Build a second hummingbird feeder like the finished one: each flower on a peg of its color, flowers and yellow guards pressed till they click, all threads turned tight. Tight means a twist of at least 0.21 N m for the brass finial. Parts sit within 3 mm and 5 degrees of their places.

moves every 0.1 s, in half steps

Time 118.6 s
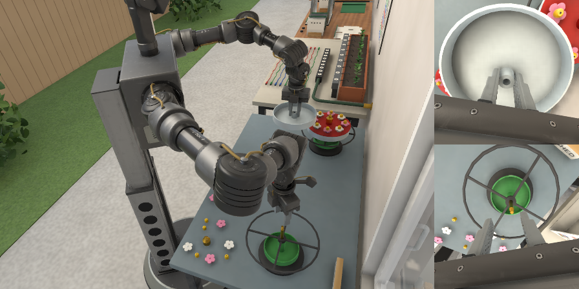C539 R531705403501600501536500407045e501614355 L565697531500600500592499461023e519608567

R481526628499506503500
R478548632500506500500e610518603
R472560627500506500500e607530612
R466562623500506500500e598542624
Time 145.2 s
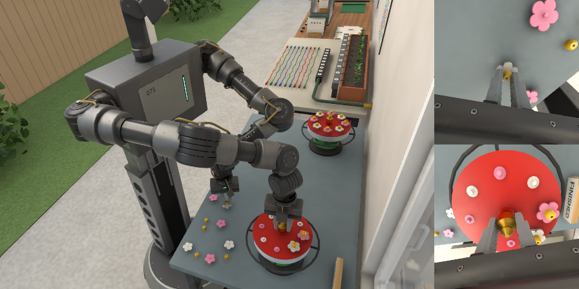C539 R531716398500600500595500469029e475619391 L485749456500600500400500497014e538654470

R498500501502622499500 L500524500
R498500501502622499500 L500518500
R498502501500622500500
R498502501501622502500e500518500 L500510500
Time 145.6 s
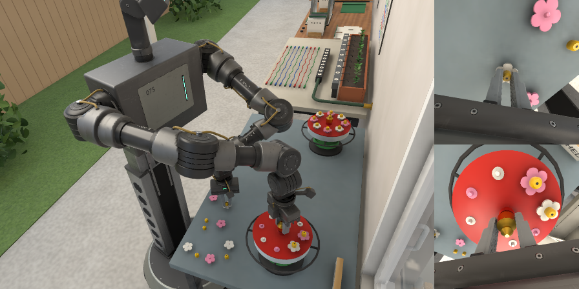C539 R531716398500600500541500409029e474625389 L485751456500600500400500497014e538655470

R500502500501624502500e499506503 L500502500
R500502500500622500500e497502499 L500496500
R500502500500622500500e497500499 L500488500500498500500
R499502498500624500500e500498500 L501476497500490500500
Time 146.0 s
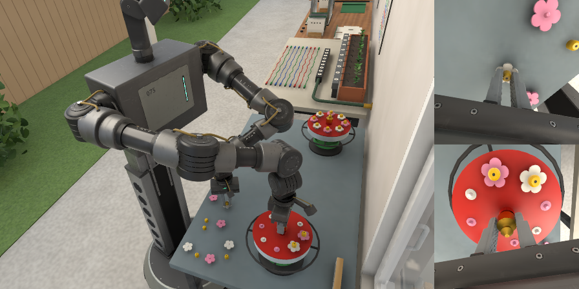C539 R531716398500600500450500413029e474625389 L485750457500600500400500497014e538655470

R499502498500624500500e500500500 L507466495500480500500
R499502498498624501500e498506501 L525460487500468500500
R499502498500624500500e501504497 L543460478500460500500
R499502498500622500500e502500499 L560464472503456501500
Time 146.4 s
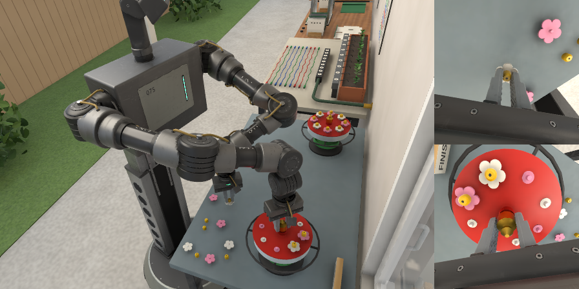C539 R531716398500600500405500469029e474626389 L488744455500600499402500481014e542649471

R499502498500622500500e502498499 L567468467500454500500
R499502496499622503500e502500506 L567476467500454500500
R499502496499622503500e499504504 L563480468500456500500
R499502496499622503500e499500504 L554484474500456500500
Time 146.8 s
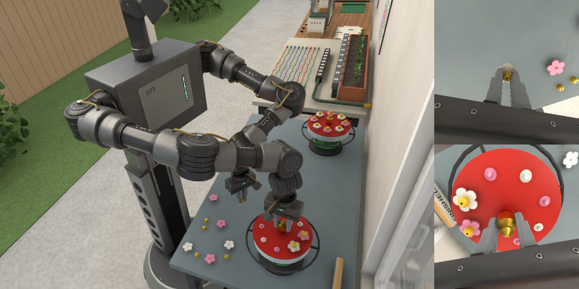C539 R531716398500600500419500559029e475626390 L502738448500600500414500449014e549643477

R499502496500624500500e499498498 L541488479500458500500
R497502497500624500500e501498497 L529494485500468500500
R497502497500624500500e502502499 L517496489500482500500
R497502497499622503500e499506504 L507500495499492498500
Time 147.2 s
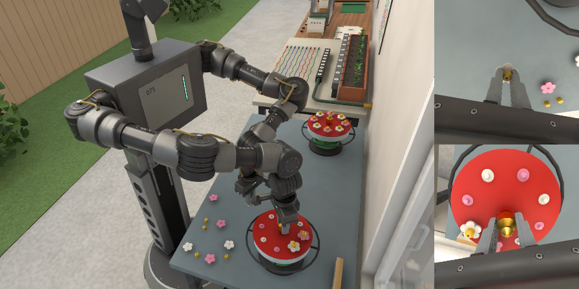C539 R531716398501600500490500599029e474626389 L509736445499600500428500431014e551641480

R497502497501618502500e503500501
R497502497501600502500
R497504497501570502511
R496502499501516502500
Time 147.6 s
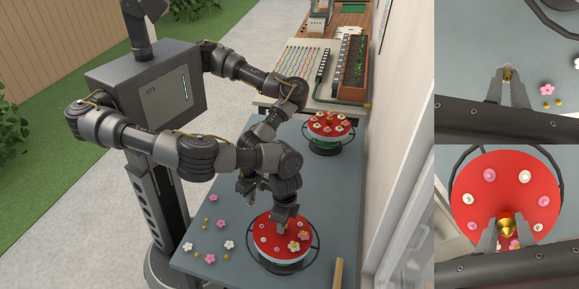C539 R531716398500600500555499584029e474627389 L509736445500600500429500430014e551641479

R496502499498464501500
R498502501500416500500e503476503
R501500502500386500500 L500500500
R501498502500370500500
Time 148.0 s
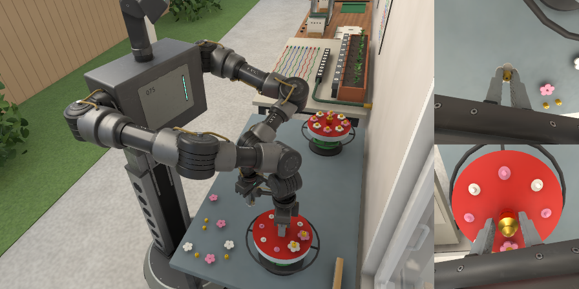C539 R531716397500600500513500599040e475623390 L509736445500600500428500430014e551641479

R501498502499366498500
R500500500500368500500
R497500499500370500500e501486504
R500498500500368500500e501494504
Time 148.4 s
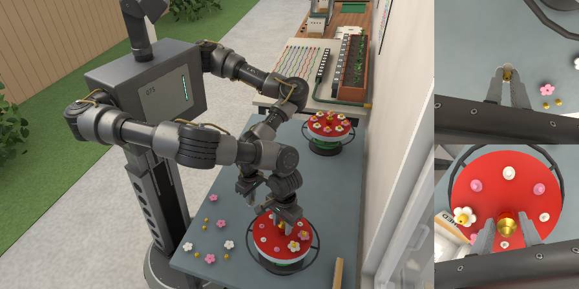C539 R531716398500600500430500571040e476619391 L509736445500600500428500430014e551641479

R500500500499368498500e497496499
R500500500499368498500e497500499
R498500501500368500500e501502497
R500500500500370500500e502502499
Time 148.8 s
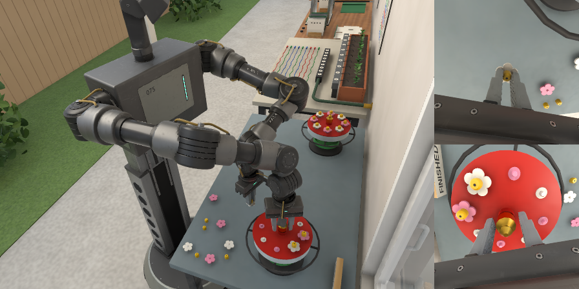C539 R531716398500600500400500500040e475619391 L509736445500600500428500430014e551641479

R500500500500368500500e503498501
R500500500500368500500e501500502
R500500500500366500500e501502502
R500500500499368498500e499500496
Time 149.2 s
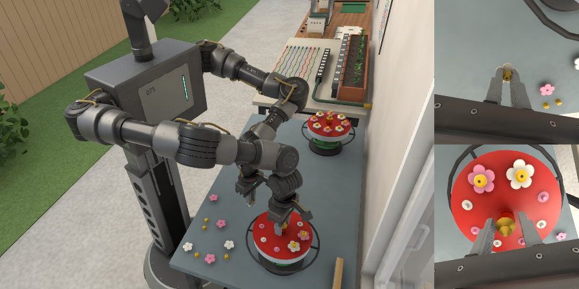C539 R531716398500600500437500422040e476619391 L509736445500600500428500430014e551641479

R500500500499368498500e499498496
R500498500500368500500e502498499
R498500501500368500500e499502498
R500500500500368500500e500502500
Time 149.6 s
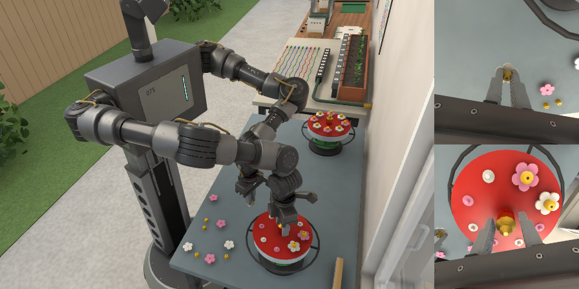C539 R531716398500600500522500402040e475619391 L509736445500600500428500430014e551641479

R500500500500368500500e502500499
R500500500500368500500e501500502
R500500500500374500500
R500500500500394500500
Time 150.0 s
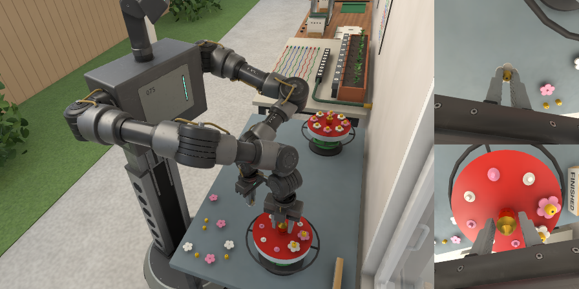C539 R531716398500600500594500466040e476618391 L509736445500600500428500430014e551641479

R498498501500424500460e501490502
R499498503500480500500
R500500500500534500500
R498502501500584500500
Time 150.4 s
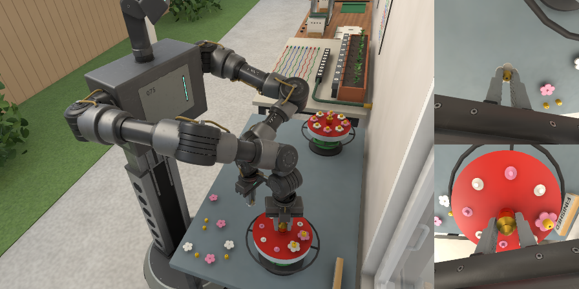C539 R531716398500600500600500492030e476617391 L509736445500600500428500430014e551641479

R498502501500616500500
R498502501503632501500
R498502501502634499500
R500502500500634500500
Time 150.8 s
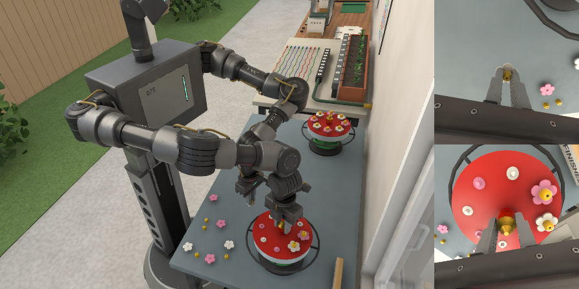C539 R531716398500600500559500419030e475623390 L509736445500600500428500430014e551641479

R499502498501636502500e496520501
R499502498500636500500e500508500
R499502498500634500500e502500499
R499502498500634500500e497504499
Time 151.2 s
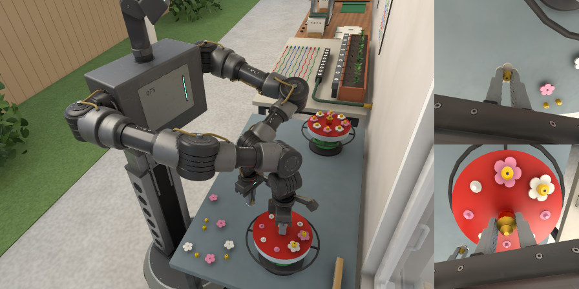C539 R531716398500600500472500404030e475625390 L509736445500600500428500430014e551641479

R499502498500632500500e500502500
R499502498500632500500e500502500
R499502498500632500500e500500500
R499502498500632500500e500502500
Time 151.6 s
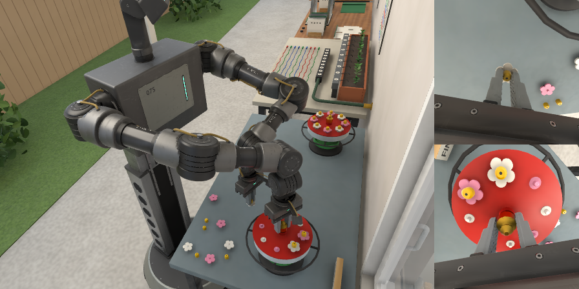C539 R531716398500600500407500462030e475626390 L509736445500600500428500430014e551641480

R499502498500632500500e498498501
R499502496500634500500e500502500
R499502496500632500500e497502499
R497502497500632500500e497500497
